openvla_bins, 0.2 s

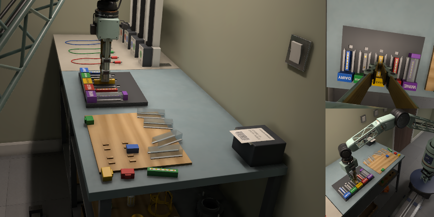R -239 -136 1481, -10 91 41, 28 42 -86, 15. Base. Camera 1438, 9 -91 -41

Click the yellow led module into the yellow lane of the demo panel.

127 134 131 127 129 126 0 128 128 128
